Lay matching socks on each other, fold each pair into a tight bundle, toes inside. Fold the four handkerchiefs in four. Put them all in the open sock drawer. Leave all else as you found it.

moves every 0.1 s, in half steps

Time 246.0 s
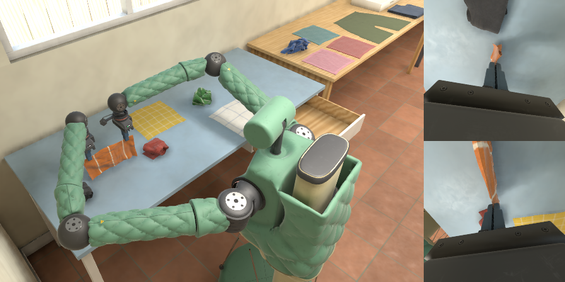C541 R392767566501600500429500571002e503695626 L356767531500600500430500571002e390732411

R516528487 L517528486501500502500e501514492
R520530484503500503500 L522530485503500503500
R523526481504500505500 L522526482504500505500
R526524481505500506500e493502495 L525524483507500505500
R526522481506500508500 L526522481508500507500
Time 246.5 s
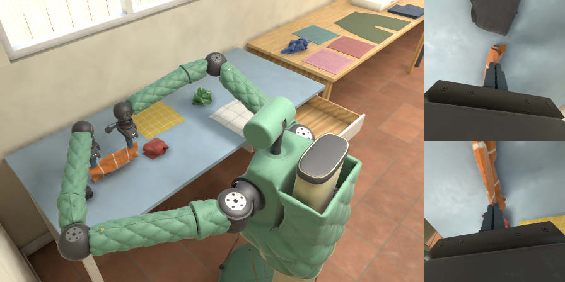C541 R396775562497600503430496571002e504696627 L361775527497600503430495571002e392735404

R526520481508500507500 L525522480506500508500
R528520480508500507500 L526520479506500508500
R526522479509500508500 L526520481509500508500
R526520481509500511500 L526520479509500508500
R525520480509500511500 L526520479510500510500
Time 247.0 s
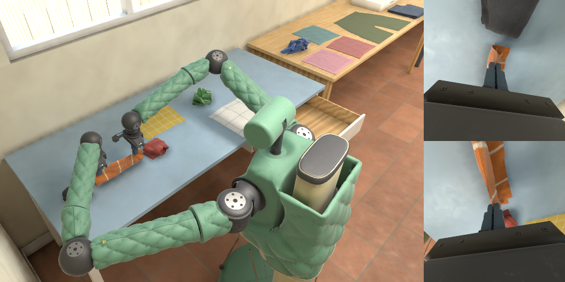C541 R402780557490599510430486570002e505692626 L366780522490599510431486571002e396739393

R525518480510500510500 L525518480510500510500
R525520477510500510500 L525518480509500511500
R526520479510500510500 L525520477509500511500
R525518480510500510500 L524518478510500510500
R525516480510500510500 L524516478512500511500
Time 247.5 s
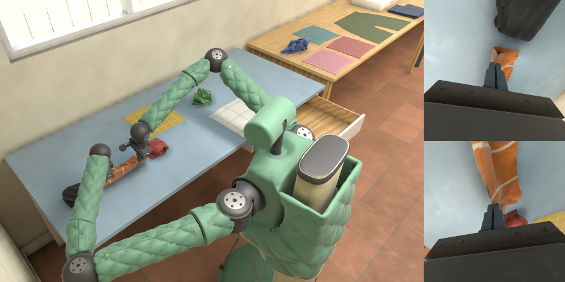C541 R408787551481596520432473568002e504688622 L373787516480596520433472568002e401743382

R526518479510500510500e484488474 L524516478512500511500
R525518477510500512500 L525518477510500510500
R524516478510500512500 L524518478510500510500
R525520480512500511500 L525518477510500512500
R526520479510500510500 L525518480510500512500
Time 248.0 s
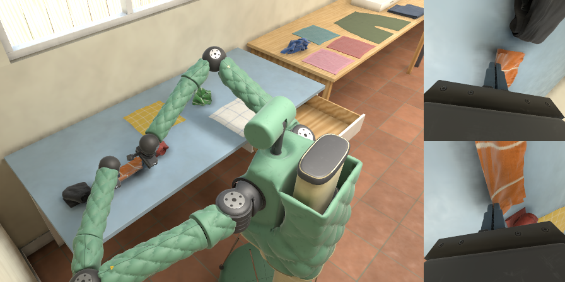C541 R414792545472592529435460565002e502683616 L378792510471591529436459565002e408745370

R525518477510500510500 L525518477510500510500
R525516477510500510500 L525518477509500508500
R525518477509500508500 L525518477508500507500
R520514484505500506500 L521514481505500506500
R518510488504500505500e484504480 L516508487504500505500
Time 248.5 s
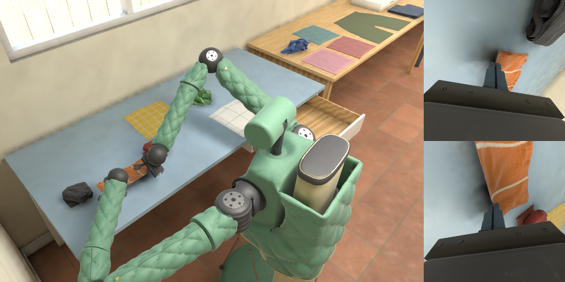C541 R419797540466587535438451562002e498681609 L384797505465587535439451562002e415748361

R511504494e489504486 L511502494
Re491506492 L503498497501500502500
hold
hold
L503498500
hold
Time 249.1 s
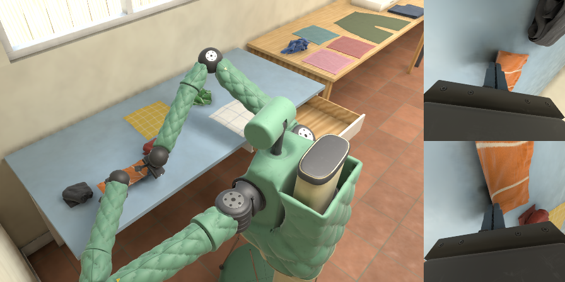C541 R420798539465587535439450561002e498681608 L384798504465587536439450562002e416748359

L503496500
hold
hold
R498494504500500500516 L498494504500500500516
R496490508 L495492507
R496492508 L497492505
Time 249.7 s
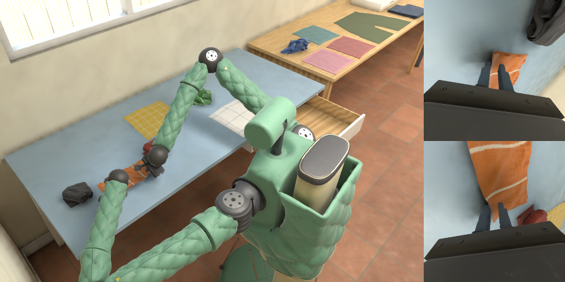C541 R419797540465587535439450561018e498680608 L383797505465587536439450562018e415748360

R501494502 L500492503
R509490492 L505488496
R516480485 L511480491
R517464486497502500500 L517466486499496498500
R512452493493506498506 L520454484498492494506
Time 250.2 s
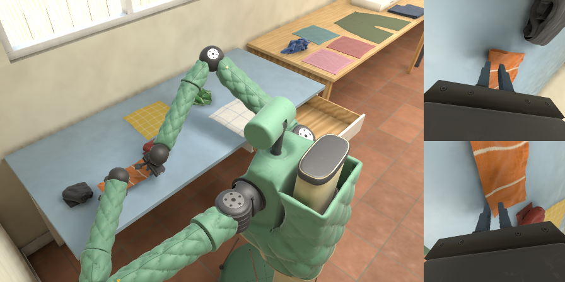C541 R421792538466587535439451563018e499678608 L385792503465587535438451561018e416747359

R503452510487514493500 L522454485496484488500
R498458522480518488511e519514539 L521464488495478481511e488486514
R489462537476522486500e522522549 L521470491492474478500
R483460542474522487504 L518468491492474478504
R478464543477522488500 L518472491492474478500
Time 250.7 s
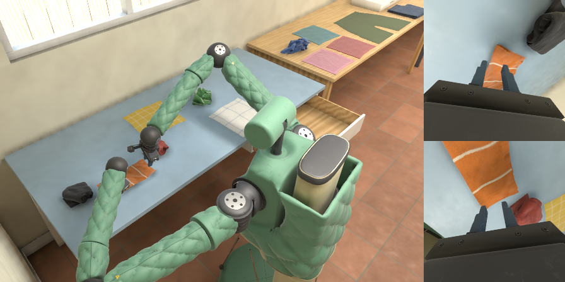C541 R419782545480596522448471580033e507680619 L390784500475594523419466548033e414744361

R475468543478522489503 L517474492494472477503
R475480533481524489500 L515482496495472481500
R476490527484528493500 L510488500497470484500
R477496519488532494500 L507492502498468488500
R474496516491534495504 L508494504501468492504
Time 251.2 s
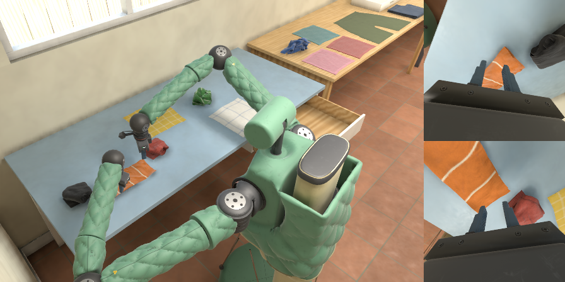C541 R412779553492599511468487594040e509687626 L392781499484597515405480525040e411743366

R470496514493536495500 L509494505501468494500
R470498514495536497500e473516483 L511496507501470494500
R469498512495536497500e474514480 L510496510501470492500
R466498512492536496504 L513496510501468492504e487496518
R466498509492536496500 L512494511502468493500e488492520
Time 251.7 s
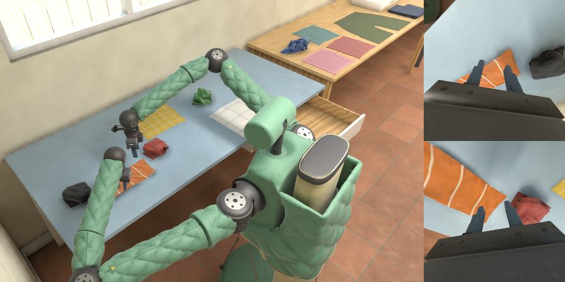C541 R404779556498600507496493600044e504689623 L394781501486598512401486500044e408742369

R466498509492536496500 L513494513502468493500
R468498505493536495500 L513494513502468493500
R468494502495536497504 L514496512501468492504
R473496499495534497500 L514496512499468493500
R476496496492534496503 L513496513501468494503
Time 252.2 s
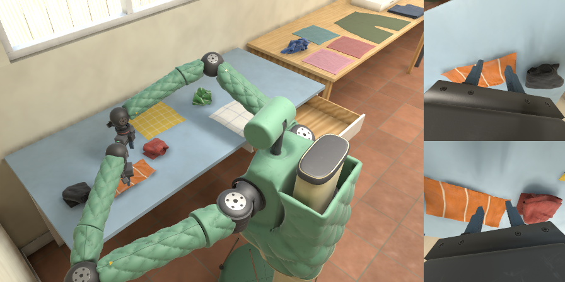C541 R395779557503600500527499596048e500692620 L397780504489599510404492472048e406741374

R481498492492536496500 L515496516502468493500
R483498485495536497504 L517498517502468493504
R479500471496536495500 L518498532502466493500
R474504454499536496504 L519500546501464494504
R472512443499534496500 L516506559502466496500
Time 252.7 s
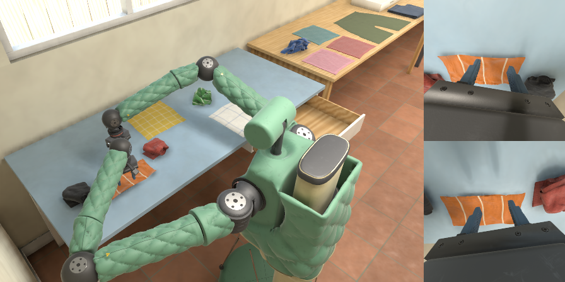C541 R388780550507600494559501581059e494694613 L401781512492599508419498442059e401740382

R476514445500530497500e454516442 L512508560500470497500e469494564
R484510451500524497500e461514449 L510506551500476497500
R491504463499516498500 L508502535502484499500
R498500478500510500500 L505500519502492499500
hold
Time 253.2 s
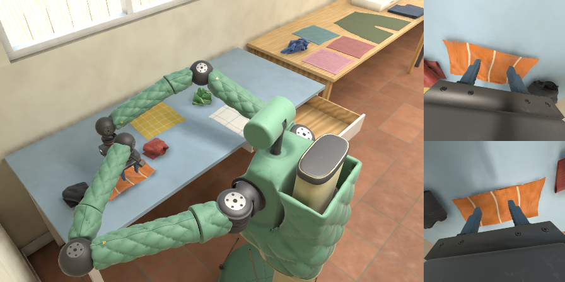C541 R384783540508599493571499570059e487695604 L402783522493599507429500430059e396739393

R503496500
hold
R503500500 L503498500
R503508500 L501506502501500502500
R506518501499500498500 L501518504
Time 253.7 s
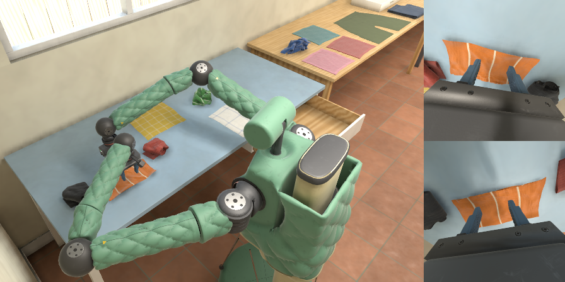C541 R384784540508599493571499570059e487695604 L402784522492599508429500430059e396739393

R507532499496500498500 L498532507501500502500
R509542498 L498542510503500503500
R509550498497500497500 L499550508503500503500
R509548498497500497500 L499548506503500503500
R507540499 L500540503
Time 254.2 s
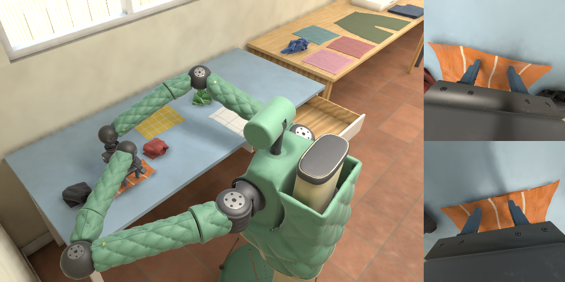C541 R385796540510599490571500570059e485701606 L401796524491599509429500430059e395744393

R503526500 L501526502501500502500
R503510500 L503512500
hold
hold
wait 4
L504498502
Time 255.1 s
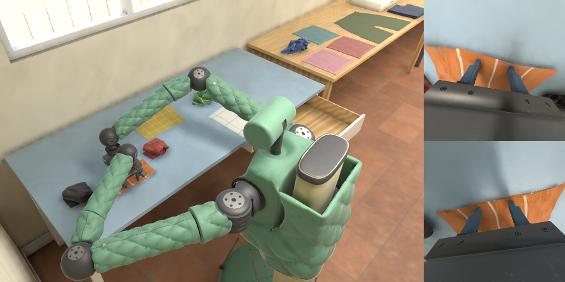C541 R385799540510599490571500570059e484704606 L401799524490599510429500430059e395745393

hold
hold
hold
R503500500 L501498502
R503504500 L501500502
R504506499 L501504502
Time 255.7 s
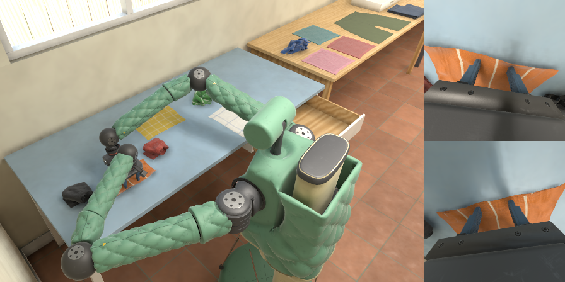C541 R386799540510599490571500570059e484704606 L401799524490599510429500430059e395746393

R504508499 L500506500
hold
hold
R503506500 L501506502
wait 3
R504506499500500500495 L503504500500500500494
hold
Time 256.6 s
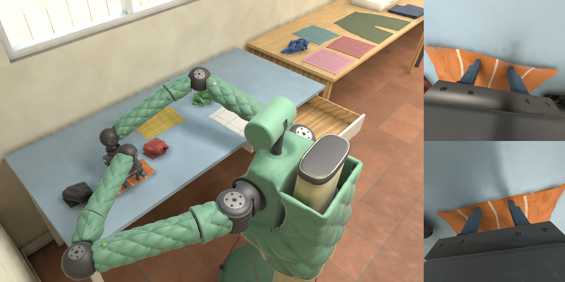C541 R386799540510599490571500570059e484704606 L401799524490599509429500430059e395746394

R503506500499500498494
hold
hold
hold
R503506500500500500495 L502504499500500500495
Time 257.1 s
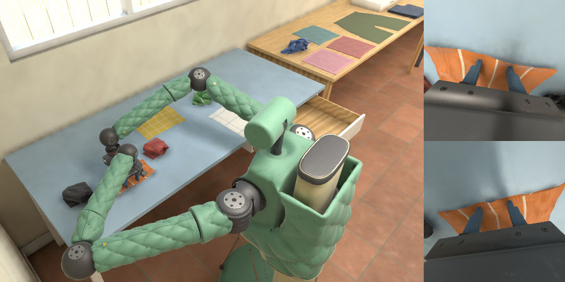C541 R386799540510599490571500570053e484704606 L401799524490599509429500430053e395746394

hold
L503506500
hold
R503506500500500500494 L503504500500500500495
hold
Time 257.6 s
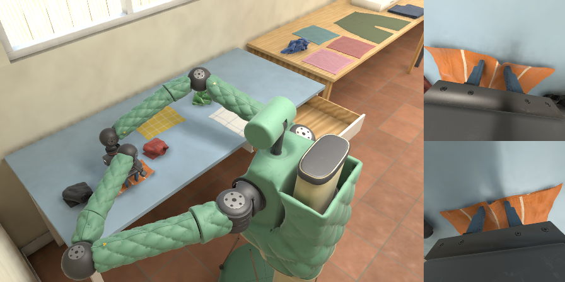C541 R385799540510599490571500570043e484704606 L401799524490599509429500430043e395746394

hold
hold
R504506499500500500495 L501506502501500502494
hold
L503504500
hold
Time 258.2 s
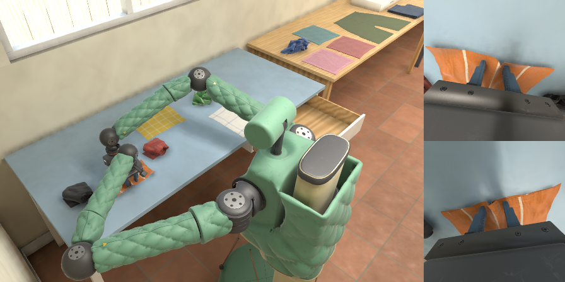C541 R385799540510599490571500570038e484704606 L401799524490599510429499430038e395746394

R504504499500500500494 L503504500500500500495
hold
R503506500
L503506500
R504506499499500498495 L503506500500500500494
hold
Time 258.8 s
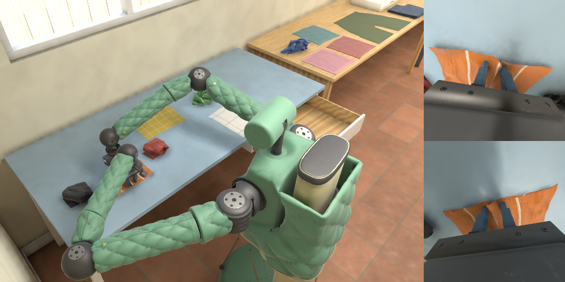C541 R386799540510599490571500570027e484704606 L401799524490599510429500430027e395746394

L503504500
hold
R503506500500500500494 L503506500500500500494
hold
L503504500
hold
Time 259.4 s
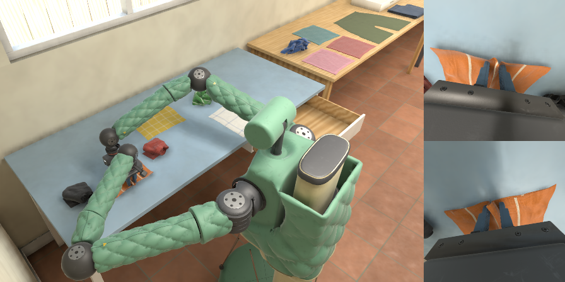C541 R385799539510599490571500570022e484704606 L401799524490599510429500430022e395746394

R504506499500500500494 L503506500500500500495
hold
hold
L503504500
R503506500499500498495 L503504500500500500493
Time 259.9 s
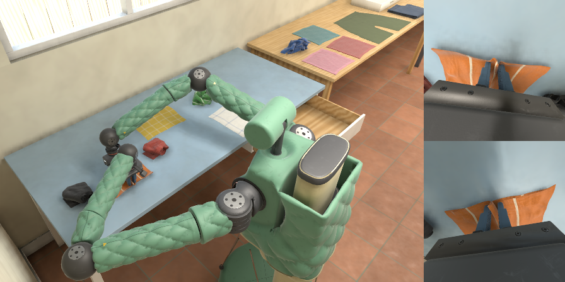C541 R385799539510599490571500570012e484704606 L401799524490599510429500430011e395746394

hold
L503506500
hold
R504506502500500500494 L503506500500500500494
R506506501500500500494 L503504500500500500494
hold
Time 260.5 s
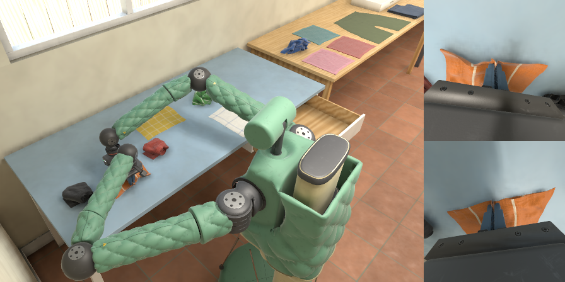C541 R385799539510599490571500570003e484704606 L401799524490599510429500430003e395746394

L503506500
hold
hold
L503504500
hold
L503506500
hold
hold
L503504500
hold
L503506500
hold
hold
R503508500
hold
R504506502 L503504500
hold
L503506500
hold
hold
hold
hold
hold
L503504500
hold
L503506500
hold
hold
hold
hold
hold
R503508500 L503504500
hold
R504506502 L503506500
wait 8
L503504500
hold
L503506500
hold
hold
hold
hold
hold
R503508500
hold
hold
R504496502 L503494500
R504484502 L503482500
R503466500 L503464500
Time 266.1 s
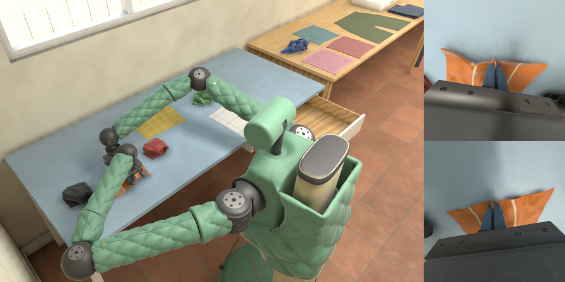C541 R385799540510599490571500570003e485704606 L400798524490599510429500430003e395746394

R503448500 L506448498
R503440500501500502500 L507442497500500500500
R503440500 L506442498
R503444500 L504444499
R503446500 L504444499e498484501
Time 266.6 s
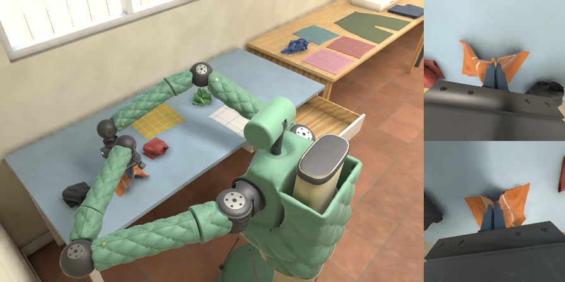C541 R386785539510599490571500570003e487697606 L401785524490599510429500430003e395742394

R504446499 L505444496e500482503
R506444495 L506446495e500484500
R510446490 L510448490e502488496
R513450484 L515450483e505486493
R522460477 L521458475
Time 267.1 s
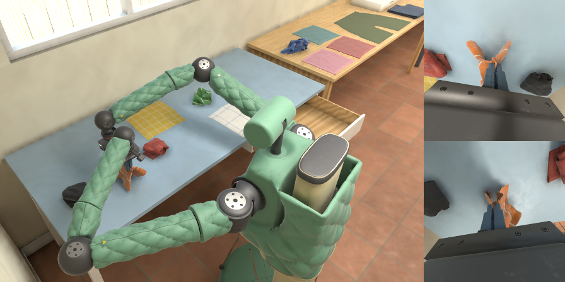C541 R387772537510599490571500570003e490690605 L402772521490599510429500430003e396736393

R529468469 L529468469
R534480465 L534478465
R535490461 L538490461499500498500
R537498460 L538498461
R538500461 L537500463
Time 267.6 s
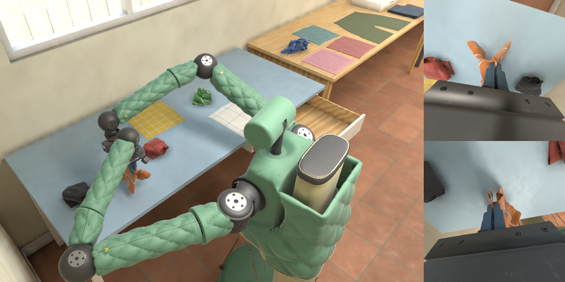C541 R395768528510599490571500570003e492685604 L410768512490599510429500430003e400736385

R532504469 L532502469
R525504477 L525502477
L514502489
R506498498
hold
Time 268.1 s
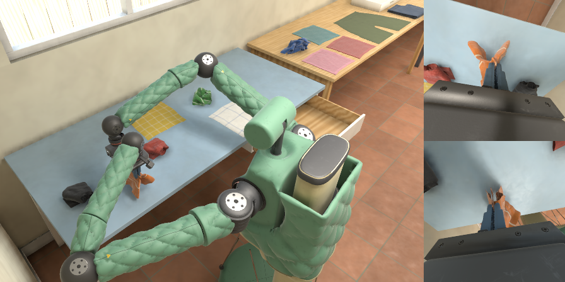C541 R399769523510599490571500570003e493684603 L415769507491599510429500430003e402737380

L503496500
hold
hold
R503498500 L504496499
hold
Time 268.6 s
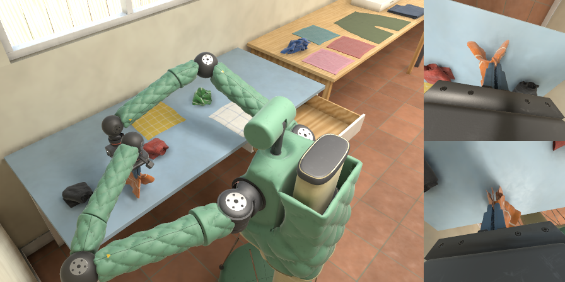C541 R399769523510599490571500570003e492684603 L415769507491599510429500430003e402737380

hold
hold
hold
hold
hold
